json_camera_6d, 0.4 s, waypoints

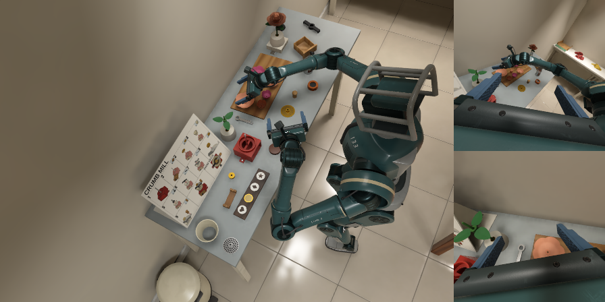R 59 -280 1792, -68 26 69, 8 -90 42, 108. L 214 -118 1369, 2 -67 74, 96 -19 -20, 110. Base. Camera 1635, -15 -44 -89
{"right": {"position": [0.059, -0.280, 1.792], "rotation": [-0.729, -0.343, -0.592, 0.085, -0.904, 0.419], "gripper": 0.108}, "left": {"position": [0.214, -0.118, 1.369], "rotation": [-0.279, -0.719, -0.637, 0.960, -0.194, -0.201], "gripper": 0.110}, "base": [0.000, 0.000, 0.000]}

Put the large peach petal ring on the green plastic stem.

{"right": {"position": [0.095, -0.276, 1.883], "rotation": [-0.724, -0.341, -0.600, 0.079, -0.904, 0.420], "gripper": 0.108}, "left": {"position": [0.214, -0.118, 1.369], "rotation": [-0.279, -0.719, -0.637, 0.960, -0.195, -0.201], "gripper": 0.110}, "base": [0.000, 0.000, 0.000]}
